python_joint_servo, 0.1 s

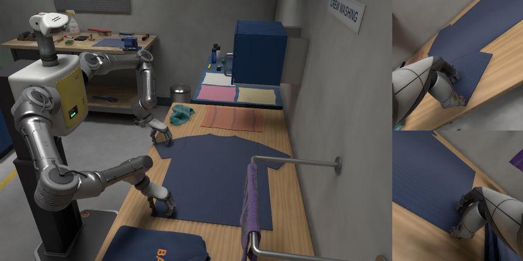R joints 50 63 -73 115 -151 62 -99, 540 -242 817, 1 0 -100, 100 -4 1, 45, tips 14 20 134, 25 81 135, 6 81 135, -11 82 131. L joints 49 71 -82 132 -161 65 -90, 436 255 816, 1 0 -100, -100 4 -1, 44, tips 14 -20 134, 25 -81 135, 6 -80 135, -11 -82 131. Torso joints 762. Base. Camera 774 -1154 1749, -9 86 -51, 99 10 1
right.servo_j([0.876, 1.108, -1.278, 2.002, -2.632, 1.086, -1.728])
right.gripper.move(0.045)
right.move_thumb(0.014, 0.020, 0.134)
right.move_index(0.025, 0.081, 0.135)
right.move_middle(0.006, 0.081, 0.135)
right.move_ring(-0.011, 0.082, 0.131)
left.servo_j([0.854, 1.237, -1.434, 2.299, -2.814, 1.133, -1.566])
left.gripper.move(0.044)
left.move_thumb(0.014, -0.020, 0.134)
left.move_index(0.025, -0.081, 0.135)
left.move_middle(0.006, -0.080, 0.135)
left.move_ring(-0.011, -0.082, 0.131)
torso.move(0.762)
base.move(0.000, 0.000, 0.000)

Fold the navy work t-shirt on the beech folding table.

right.servo_j([0.878, 1.105, -1.280, 1.992, -2.626, 1.081, -1.733])
right.gripper.move(0.036)
right.move_thumb(0.015, 0.025, 0.134)
right.move_index(0.025, 0.077, 0.135)
right.move_middle(0.006, 0.077, 0.135)
right.move_ring(-0.011, 0.076, 0.131)
left.servo_j([0.858, 1.235, -1.436, 2.289, -2.802, 1.126, -1.573])
left.gripper.move(0.036)
left.move_thumb(0.015, -0.024, 0.134)
left.move_index(0.025, -0.076, 0.135)
left.move_middle(0.006, -0.076, 0.135)
left.move_ring(-0.011, -0.077, 0.131)
